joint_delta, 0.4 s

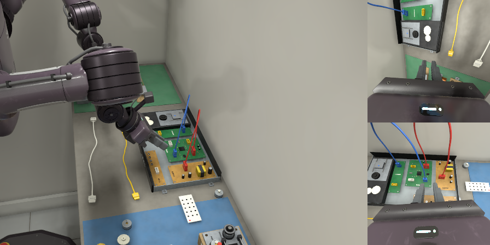R joints 109 21 -124 120 -60 -42 -3, 507 -65 87, 70 3 -71, 11 -99 7, 22. L joints 120 55 -125 136 -64 -25 -105, 442 199 115, 50 0 -87, -87 0 -50, 13. Torso joints 727. Base. Camera 296 -869 774, 26 76 -59, 96 -27 7

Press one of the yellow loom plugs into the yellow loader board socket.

R607669474620540591113506 L497481502494489504518503 B500500500
